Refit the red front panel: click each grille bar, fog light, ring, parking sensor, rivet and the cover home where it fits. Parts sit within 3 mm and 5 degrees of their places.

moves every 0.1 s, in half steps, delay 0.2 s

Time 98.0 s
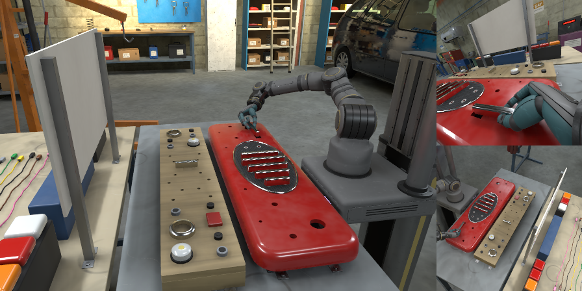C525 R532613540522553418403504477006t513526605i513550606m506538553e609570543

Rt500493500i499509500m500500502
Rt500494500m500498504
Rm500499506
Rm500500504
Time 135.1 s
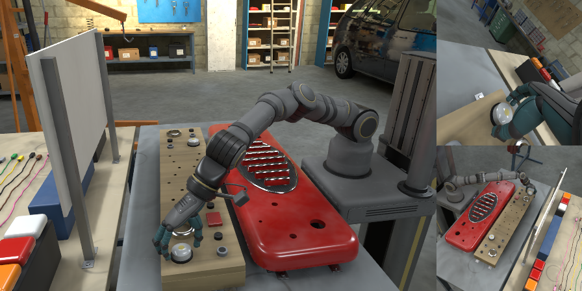C525 R482615373500600500412500453051t512507604i518571605m503571605e551562451

Rt500506500i500495500m500495500
Ri500495500m500495500
Rt500505500i500495500m500495500
Rt500504500i500495500m500495500
Rt500504500i500495500m500495500
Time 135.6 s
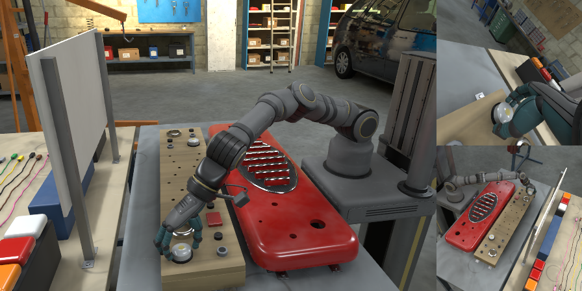C525 R482615373499600500412500453042t512512604i518566605m503566605e551563451

Rt500504500i500495500m500495500
Rt501500500i500499500m500499500
Rt501506499i500497499m500498499
Rt501513498i500493499m500496499
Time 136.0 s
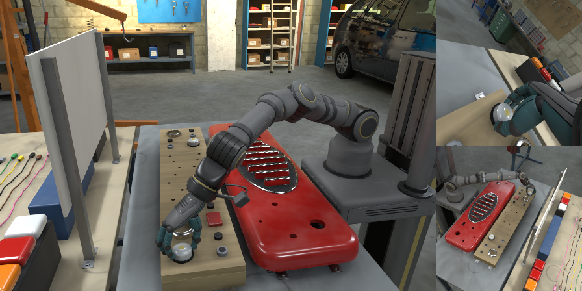C525 R482615373499600500412500453035t513514605i518562605m503562606e551563451

Rt501517496i500490498m500495498
Rt501516497m500495498
Rt501517496i499489497m500493498
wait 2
R500488503
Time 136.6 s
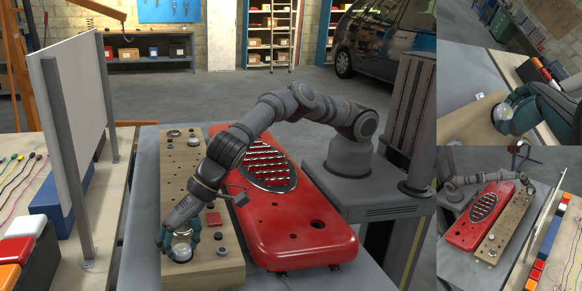C525 R482615373500600500412500453032t513516604i518561605m503562605e551563451

R500476503
R500462503
R501452501
R513448505
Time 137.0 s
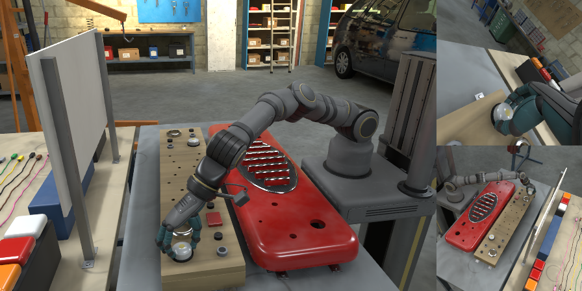C525 R482614373499600500412500453032t513516604i518560605m503561605e551562451

R528450509
R558460517500502500500e512440544
R588472526501506499500
R614484532501512499500
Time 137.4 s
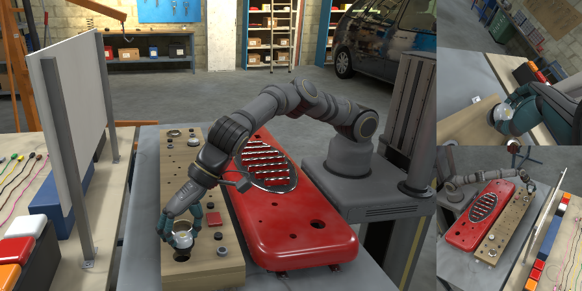C525 R484607373499600500412499453032t513516604i518560605m503561605e552559452

R628492538501518499500
R631498541501524499500
R632502543500528497500t500517497e571420531
R633502541500530497500e574430523
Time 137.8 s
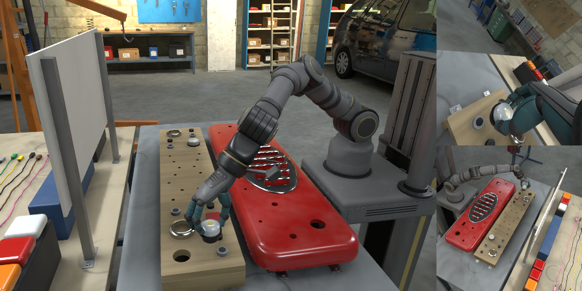C525 R499604377499600500410499457032t513516604i518560605m503561605e558545460

R633500541501530499500e576440519
R633500541501528499500e580446515
R633498541501524499500e583452515
R632498540500518500500
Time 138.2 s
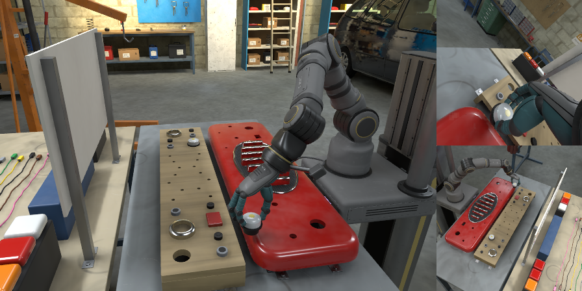C525 R523604384500600500404500473032t512516605i518560605m503561605e573531465

R629498537500512500500
R618500534
R600502529
R572504523
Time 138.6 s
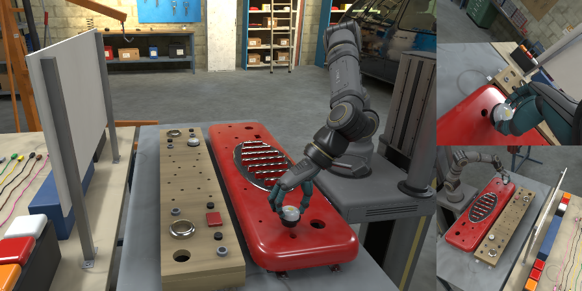C525 R541604389499600500402499482032t512516605i518560605m503561605e584525467

R548506515
R525504509
hold
R503500503501500499500
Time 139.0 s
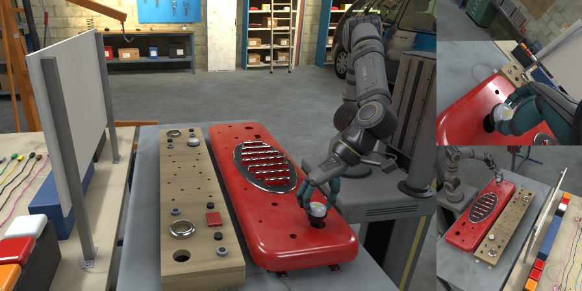C525 R555604393499600500401499483032t512516605i518560605m503561605e595522469

hold
hold
hold
hold
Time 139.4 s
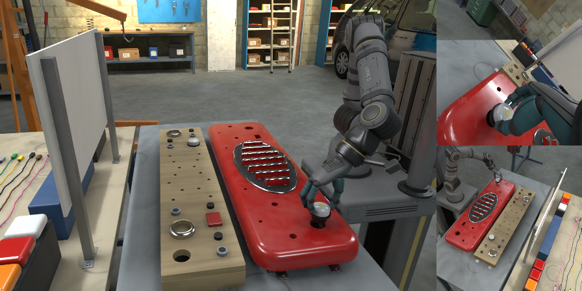C525 R557605394500600500401500484032t512516605i518560605m503561605e596522469

hold
hold
R497500500
hold
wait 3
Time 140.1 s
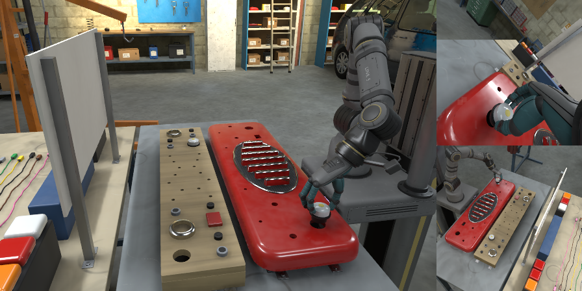C525 R557605394500600500401500483032t512516605i518560605m503561605e595522469

R499500501
R497506500
R496510498
R494514500
R496514501
R497514503
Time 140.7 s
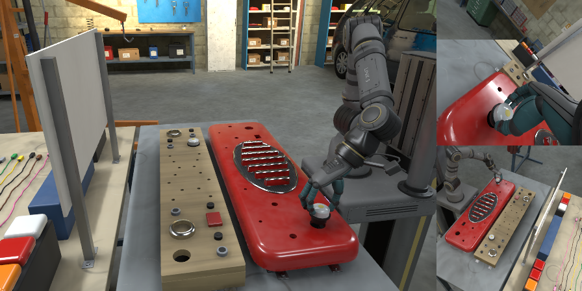C525 R556606393500600500401500483032t512516605i518560605m503561605e593522469

R500514503
R499514501
R499514501
R499514501
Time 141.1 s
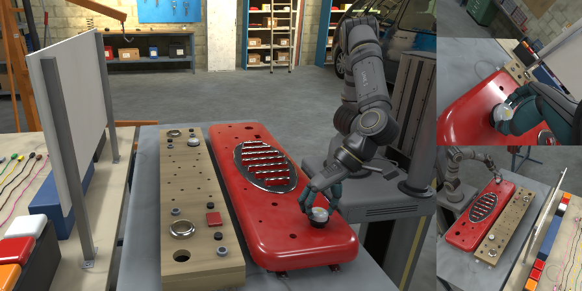C525 R556608393500600500401500483032t512516605i518560605m503561605e592523468

R499514501
hold
hold
hold
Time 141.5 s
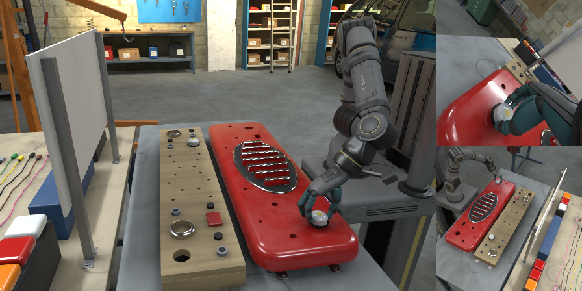C525 R556611393500600500401500484032t512516605i518560605m503561605e590524467

R499500501
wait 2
R499502501t503526492i500485496m501491498
R499506501t504532488i499481494m501489497
R499510501t504533488i499480494
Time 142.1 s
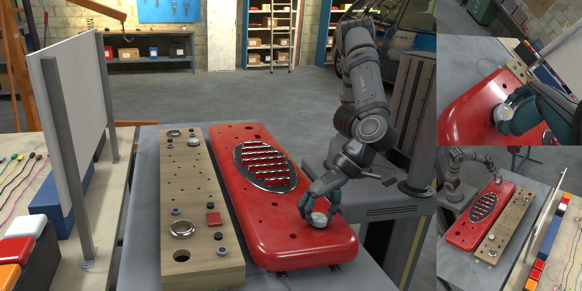C525 R556612393500600500401500483032t512516605i518560605m503561605e589524467

R499516501t504533488i499479494m500487496
R499518501
R497520503
R497520503
